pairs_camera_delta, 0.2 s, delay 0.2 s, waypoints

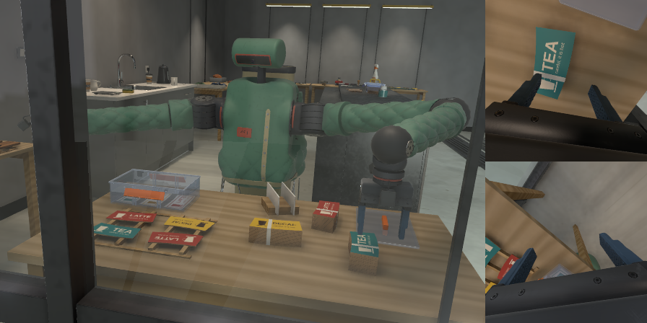R -552 16 1225, -4 97 25, -70 -20 68, 110. L 326 165 963, -3 97 25, 98 9 -20, 82. Base. Camera 1271, 4 -97 -25

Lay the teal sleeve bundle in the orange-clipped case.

R: position x=+0 y=+0 z=+0 rotation rx=-0.5 ry=+0.3 rz=-0.6 | L: position x=-28 y=+8 z=+19 rotation rx=+0.0 ry=-1.3 rz=-0.2 | base forward=+0 left=-1 turn_left=+0.0
